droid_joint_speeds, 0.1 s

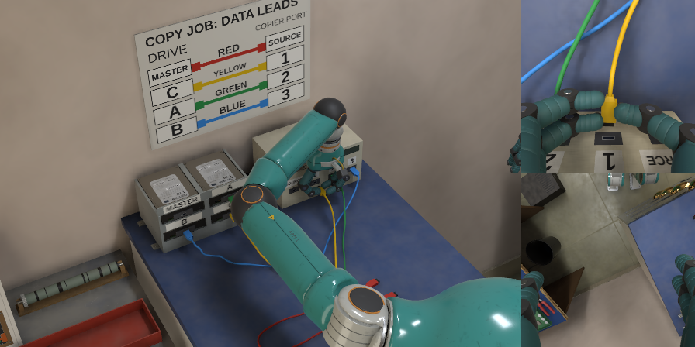R joints 162 73 -77 101 140 -115 -14, 334 -163 324, 0 0 -100, 0 100 0, 126, tips 0 -75 146, 12 74 147, -12 74 147. L joints 111 62 -66 78 90 -99 -26, 611 241 39, 5 5 -100, -39 92 3, 8, tips 0 14 129, 12 -11 131, -12 -11 131. Torso joints 380. Base. Camera -852 406 1290, 78 -1 -63, -4 -100 -4

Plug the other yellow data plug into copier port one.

[0.00, 0.00, 0.00, 0.00, 0.00, 0.00, 0.00, 0.00, 0.000, 0.000, 0.000, 0.000, 0.000, 0.000, 0.000, 0.000, 0.000, -0.02, -0.04, 0.04, -0.28, 0.04, 0.03, -0.31, 1.00, 0.000, 0.000, 0.000, 0.000, 0.000, 0.000, 0.000, 0.000, 0.000, 0.000, 0.000, 0.000, 0.00]
